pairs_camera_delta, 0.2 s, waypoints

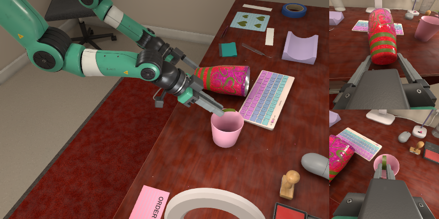R 153 0 765, 78 45 43, -3 72 -69, 12. L 126 -117 1000, 80 60 1, -42 57 -71, 76. Base. Camera 675, -7 -70 -71

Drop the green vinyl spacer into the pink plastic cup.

R: position x=+5 y=+12 z=+5 rotation rx=-0.2 ry=+0.8 rz=+0.9 grip=-3 | L: position x=+0 y=+0 z=+0 rotation rx=+0.1 ry=+0.6 rz=+0.5 grip=-10 | base forward=+0 left=+0 turn_left=+0.0
